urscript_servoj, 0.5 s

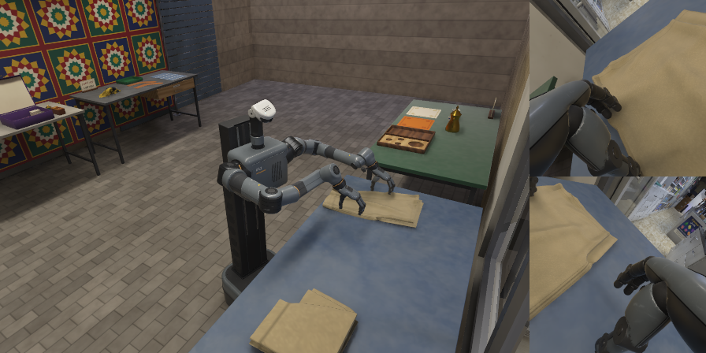R joints 88 22 -79 105 52 -72 77, 482 207 108, -1 1 -100, 86 51 0, 76, tips 17 0 123, 28 92 125, 6 93 124, -17 93 121. L joints -29 63 24 119 46 -66 39, 439 552 38, 0 0 -100, -89 -46 0, 76, tips 17 -1 123, 28 -93 125, 6 -93 124, -17 -93 121. Torso joints 548. Base. Camera 1268 -963 1071, -67 55 -49, 65 76 -5
servoj([1.5278, 0.3798, -1.3756, 1.8239, 0.9042, -1.2644, 1.3421]) # right
rq_move(53) # right
set_thumb([0.017, 0.000, 0.123]) # right
set_index([0.028, 0.092, 0.125]) # right
set_middle([0.006, 0.093, 0.124]) # right
set_ring([-0.017, 0.093, 0.121]) # right
servoj([-0.5036, 1.1047, 0.4219, 2.0818, 0.8014, -1.1477, 0.6837]) # left
rq_move(54) # left
set_thumb([0.017, -0.001, 0.123]) # left
set_index([0.028, -0.093, 0.125]) # left
set_middle([0.006, -0.093, 0.124]) # left
set_ring([-0.017, -0.093, 0.121]) # left
set_torso([0.548])
set_base([0.000, 0.000, 0.0000])

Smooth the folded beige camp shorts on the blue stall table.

servoj([1.5288, 0.3799, -1.3747, 1.8240, 0.9053, -1.2652, 1.3417]) # right
set_index([0.027, 0.092, 0.125]) # right
set_ring([-0.016, 0.092, 0.121]) # right
servoj([-0.5053, 1.1614, 0.5034, 2.0543, 0.9390, -1.1535, 0.5750]) # left
rq_move(55) # left
set_thumb([0.017, -0.001, 0.124]) # left
set_index([0.027, -0.093, 0.125]) # left
set_middle([0.006, -0.092, 0.124]) # left
set_ring([-0.016, -0.092, 0.121]) # left
